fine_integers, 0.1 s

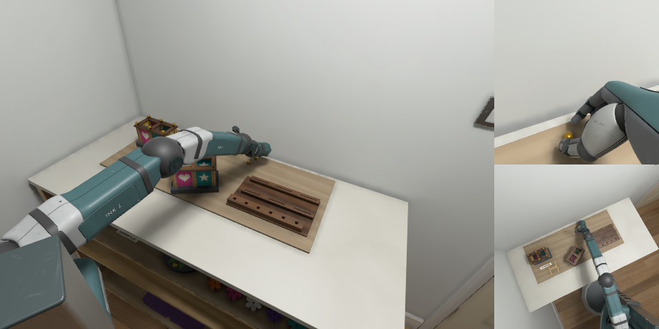R 423 -756 38, 56 -14 -82, -24 -97 0, 15, tips 15 25 124, 15 68 125, 6 43 75. Base. Camera -340 -194 724, 65 -44 -62, -53 -85 4
42299,-75578,3787,29097,-3628,9161,1536,1493,2513,12450,1541,6772,12506,614,4325,7453,0,0,0

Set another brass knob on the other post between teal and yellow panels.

42653,-75601,2512,29074,-3628,9162,1494,1505,2517,12377,1512,6708,12501,604,4324,7370,-2,0,-4
